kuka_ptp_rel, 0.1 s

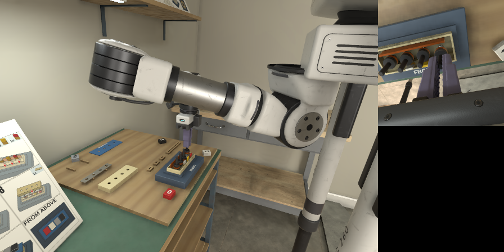R joints -36 105 94 132 81 78 84, 550 -178 105, 0 0 -100, 2 -100 0, 7. Torso joints 680. Base. Camera 275 495 450, 35 -87 -36, -92 -39 5

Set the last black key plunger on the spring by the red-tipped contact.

PTP_REL {A1 0.17, A2 -0.24, A3 0.54, A4 -0.09, A5 0.51, A6 -0.23, A7 -0.06}
GRIP(6.2)
